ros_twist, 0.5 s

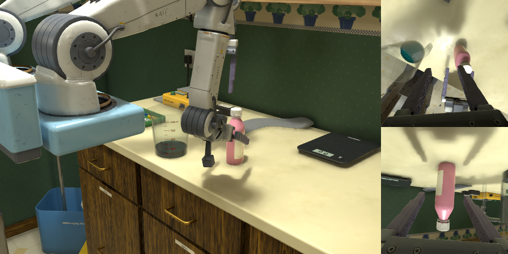R 757 -96 991, 80 36 -47, -41 91 1, 80. L 794 -12 1113, -10 -2 -100, 59 -80 -4, 53. Camera -27 -849 1399, 61 72 -33, 76 -65 -1

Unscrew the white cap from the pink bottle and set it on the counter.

right_twist: {linear: {x: 0.001, y: 0.002, z: 0.000}, angular: {x: -0.01, y: -0.01, z: 0.00}}
right_gripper: {position: 0.080}
left_twist: {linear: {x: 0.008, y: -0.091, z: -0.009}, angular: {x: 0.02, y: -0.13, z: -0.45}}
left_gripper: {position: 0.053}
